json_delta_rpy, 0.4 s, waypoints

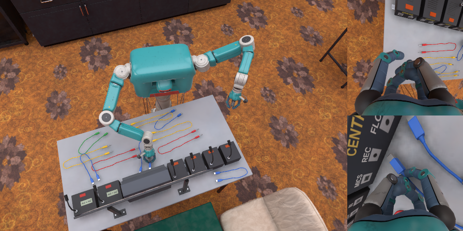R 561 -173 18, 49 -5 -87, -87 10 -49, 0, tips 0 15 98, 7 0 121, 0 -15 78, -8 0 121. L 362 414 292, 38 -17 -91, 83 -38 42, 0, tips 0 -14 100, 12 0 123, 0 15 77, -12 0 123. Base. Camera 1071 -109 1659, -46 9 -88, 16 99 1

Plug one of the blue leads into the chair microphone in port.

{"right": {"position": {"x": -43.9, "y": 42.9, "z": 57.0}, "rotation": {"roll": -0.5, "pitch": -0.4, "yaw": 5.6}, "thumb": {"thumb_x": 0.0, "thumb_y": 8.7, "thumb_z": -12.7}, "index": {"index_x": -10.0, "index_y": 0.0, "index_z": -6.2}, "middle": {"middle_x": 0.0, "middle_y": -2.4, "middle_z": 1.7}, "ring": {"ring_x": 9.4, "ring_y": 0.0, "ring_z": -5.8}}, "left": {"position": {"x": -0.3, "y": 0.1, "z": 0.1}, "thumb": {"thumb_x": 0.0, "thumb_y": -8.8, "thumb_z": -14.2}, "index": {"index_x": -0.1, "index_y": 0.0, "index_z": 0.0}, "middle": {"middle_x": 0.0, "middle_y": 2.1, "middle_z": 1.8}, "ring": {"ring_x": 0.1, "ring_y": 0.0, "ring_z": 0.0}}}
